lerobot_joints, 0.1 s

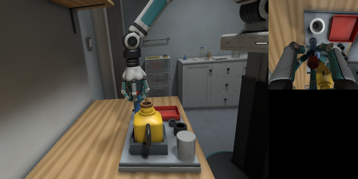R joints 0 54 83 0 43 -110, 674 -3 154, 0 0 -100, -35 94 0, 36, tips 0 -26 145, 24 -8 145, 15 21 145, -15 21 145, -25 -8 145. Torso joints 814. Camera 803 677 415, -17 -94 -30, -97 21 -9
{"j1.pos": 0.3, "j2.pos": 54.0, "j3.pos": 83.1, "j4.pos": -0.1, "j5.pos": 42.9, "j6.pos": -110.5, "grip.pos": 23, "thumb_x.pos": 0.0, "thumb_y.pos": -26.5, "thumb_z.pos": 145.1, "index_x.pos": 24.5, "index_y.pos": -7.6, "index_z.pos": 145.0, "middle_x.pos": 15.0, "middle_y.pos": 21.2, "middle_z.pos": 145.1, "ring_x.pos": -15.4, "ring_y.pos": 20.6, "ring_z.pos": 145.4, "little_x.pos": -24.6, "little_y.pos": -8.2, "little_z.pos": 145.1, "t1.pos": 813.6}

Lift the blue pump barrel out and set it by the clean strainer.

{"j1.pos": 0.3, "j2.pos": 54.3, "j3.pos": 82.9, "j4.pos": -0.1, "j5.pos": 42.8, "j6.pos": -110.4, "grip.pos": 14, "thumb_x.pos": 0.0, "thumb_y.pos": -17.4, "thumb_z.pos": 141.0, "index_x.pos": 11.2, "index_y.pos": -3.0, "index_z.pos": 138.8, "middle_x.pos": 5.5, "middle_y.pos": 10.8, "middle_z.pos": 139.0, "ring_x.pos": -6.1, "ring_y.pos": 9.1, "ring_z.pos": 138.0, "little_x.pos": -9.9, "little_y.pos": -4.7, "little_z.pos": 138.1, "t1.pos": 813.6}
